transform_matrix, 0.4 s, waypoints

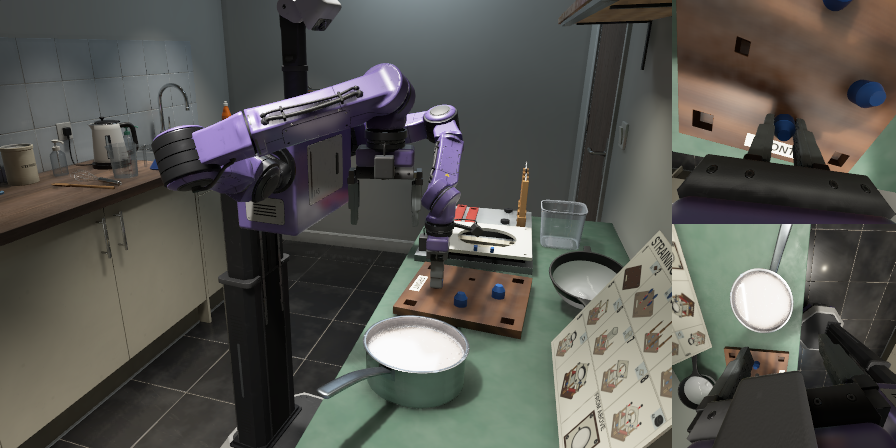R 408 -344 304, 0 0 -100, -96 -29 0, 94. L 428 -8 41, 1 0 -100, 16 -99 0, 28. Base. Camera 684 -1131 578, -40 86 -32, 91 42 -2
right matrix: 0.287 -0.958 0.002 0.408 -0.958 -0.287 -0.003 -0.344 0.003 -0.001 -1.000 0.304; gripper: 0.094
left matrix: 0.987 0.159 0.005 0.428 0.159 -0.987 0.001 -0.008 0.005 0.000 -1.000 0.041; gripper: 0.028
base: 0.000 0.000 0.000

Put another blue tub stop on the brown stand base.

right matrix: 0.287 -0.958 -0.001 0.410 -0.958 -0.287 -0.002 -0.345 0.001 0.001 -1.000 0.303
left matrix: 0.987 0.159 -0.006 0.428 0.159 -0.987 0.000 -0.008 -0.006 0.000 -1.000 0.039; gripper: 0.048
